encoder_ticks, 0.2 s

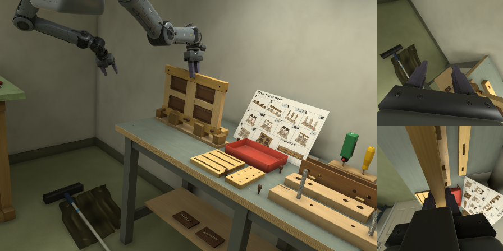R joints 48 -7 -20 47 -22 -100 -50, 638 -110 1123, 0 -26 -97, 100 0 0, 26. L joints -12 48 -18 109 -9 -56 -79, 454 395 1038, 57 23 -79, 68 -67 30, 58. Torso joints 775. Base. Camera -600 -1251 1452, 69 64 -34, 70 -70 12
2595,1972,1820,2579,1794,914,1481,26,1909,2596,1843,3287,1942,1413,1154,58,775,0,0,2048

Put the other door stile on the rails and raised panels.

2599,1964,1832,2604,1790,880,1481,38,1908,2596,1843,3287,1942,1413,1154,58,775,0,0,2048
